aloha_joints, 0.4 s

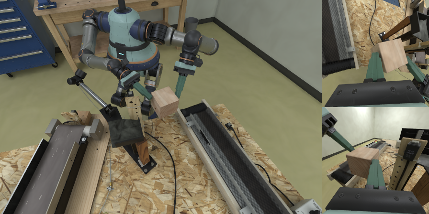R joints 71 -20 -65 64 -134 28 16, 478 355 1016, 36 92 -16, 93 -37 -6, 0. L joints 138 94 -106 111 -92 87 60, 422 464 1013, 59 0 -81, 55 -73 40, 0. Torso joints 227. Camera 851 547 1509, -56 -21 -80, -37 93 2
[2.413, 1.639, -1.852, 1.935, -1.611, 1.515, 1.049, 0.00, 1.235, -0.348, -1.134, 1.124, -2.344, 0.495, 0.272, 0.00, 0.227]

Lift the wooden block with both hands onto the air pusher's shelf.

[2.379, 1.647, -1.830, 1.951, -1.592, 1.478, 1.043, 0.01, 1.231, -0.368, -1.149, 1.108, -2.318, 0.467, 0.250, 0.01, 0.271]
